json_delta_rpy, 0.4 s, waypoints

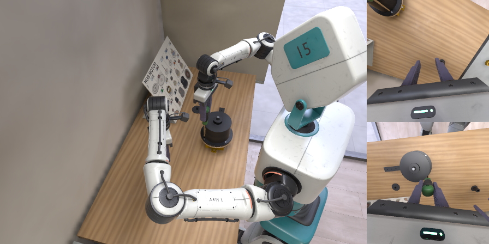R 429 -23 241, 0 0 -100, -11 99 0, 33. L 460 220 226, 0 0 -100, -77 64 0, 50. Base. Camera 54 625 1052, 40 -52 -75, -82 -57 -4

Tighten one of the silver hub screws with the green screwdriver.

{"right": {"position": {"x": 0.1, "y": 0.1, "z": -8.7}, "rotation": {"roll": 0.0, "pitch": 0.0, "yaw": -7.6}, "grip": 0.00}, "left": {"position": {"x": -0.3, "y": 0.0, "z": -0.1}}}
